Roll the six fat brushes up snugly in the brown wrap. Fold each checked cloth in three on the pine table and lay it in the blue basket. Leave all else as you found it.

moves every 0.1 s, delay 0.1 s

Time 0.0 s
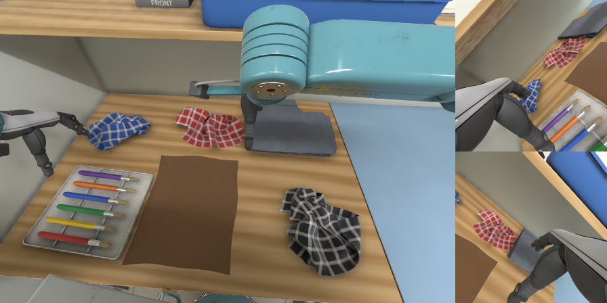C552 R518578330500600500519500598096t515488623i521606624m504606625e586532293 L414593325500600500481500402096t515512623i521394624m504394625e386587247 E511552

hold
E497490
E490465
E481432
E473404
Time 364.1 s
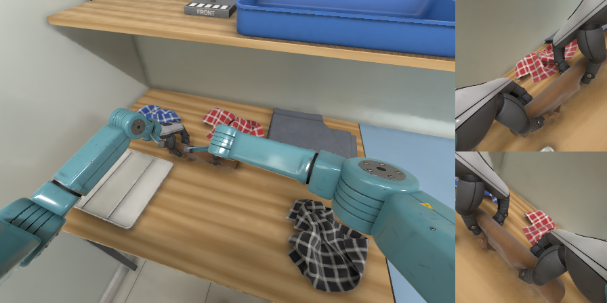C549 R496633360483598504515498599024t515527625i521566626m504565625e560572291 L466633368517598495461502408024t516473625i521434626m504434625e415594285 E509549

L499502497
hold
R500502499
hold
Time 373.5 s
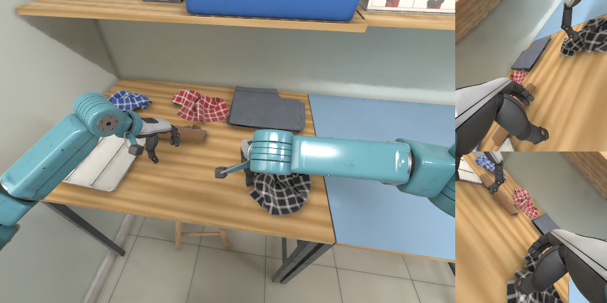C549 R521614333500600501493499600049t515515624i521578625m504579625e593561290 L464615352500600500445500416054t515488625i521417626m505421626e403589281 E509549

R517498494500493500500t500508500i500496500m500498500 L537502506t500492499i500509499m500506499
R519498494500492500500t500502500m500496500 L541502506501499499500t500498499i500502499m500503499
R519498494500491500500t500503500i500496500m500495500 L542502506t500501500i500501500
R519498493499491500500t500504500i500497500m500498500 L542502506501499500500t500501500i500501500
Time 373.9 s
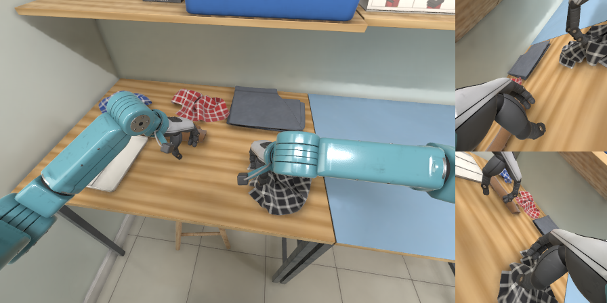C549 R528613330500600501481499598043t515517624i521575625m504576625e603560285 L481616354500600500446500416046t515484624i521422625m505425625e415592288 E509549

R519498493499491500500t501512498i500492499m500497499 L542502507t501492500i500507500m500502500
R520498493500491500500t500502500i500498500m500499500e523491486 L543502506t500498500i500502500m500501500
R520498493500491500500t500497500i500503500 L542502506501499499500t500496500i500502500
R519498494500492500500 L542502506t500501500
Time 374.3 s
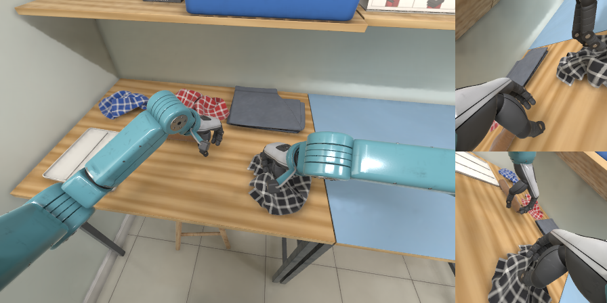C549 R536612327500600501470500595037t515522624i521572625m504575625e612557279 L497617357500600501447501415040t515480624i521426625m505426625e431593294 E509549

R519498494500492500500i500503500 L542502507
R519498494500491500500 L542502506
R519498493499491500500 L541505505501499499500
R519498493499492500500 L538508503
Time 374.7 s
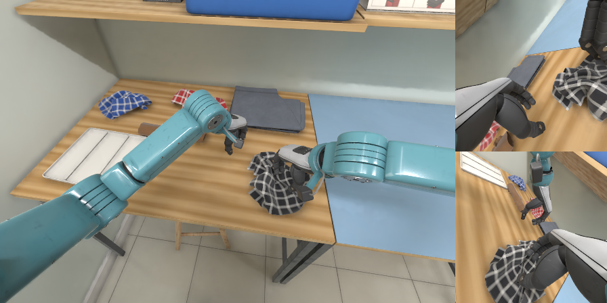C549 R544611324500600500458500591041t515519624i521575625m504575625e621554272 L515618360501600501448502415040t515481624i521426625m505426625e446591297 E509549

R518498494500492500500 L531515500
R515498495500493500500 L523519498
R511499496500495500500 L515518497
R507499497500497500500 L510512498
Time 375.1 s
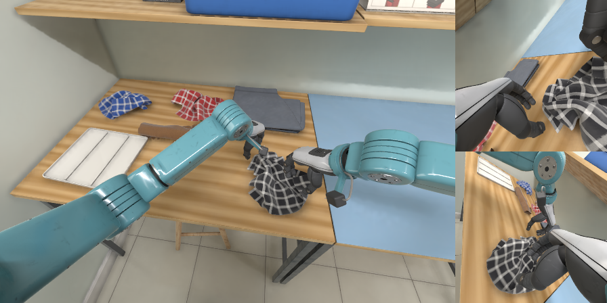C549 R551611322500600500448500586041t515519624i521575625m504575625e626552265 L526625359501600502448502414040t515481624i521426625m505426625e455592296 E509549

R504500499 L505506499
R501500500500499500500
hold
R500500500
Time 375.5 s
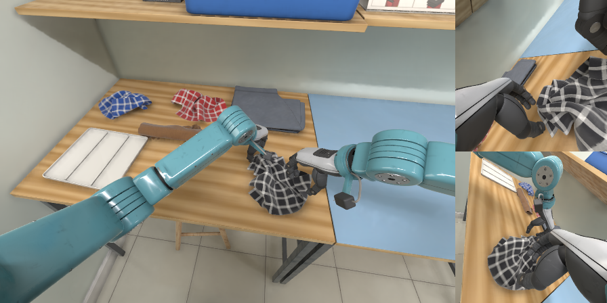C549 R551611322500600500447500585041t515519624i521575625m504575625e627552264 L527626359501600502448502414040t515481624i521426625m505426625e456592296 E509549

hold
hold
L500503500
L499506500
L499509500
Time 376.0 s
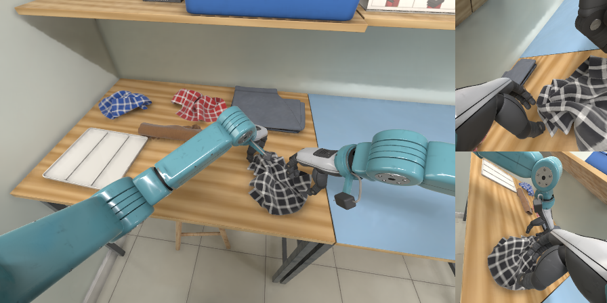C549 R551611322500600500447500585041t515519624i521575625m504575625e627552264 L527628359501600502448502414040t515481624i521426625m505426625e455592295 E509549

L499511500499499501500
L501512500
L502511500500500500500
L502509500
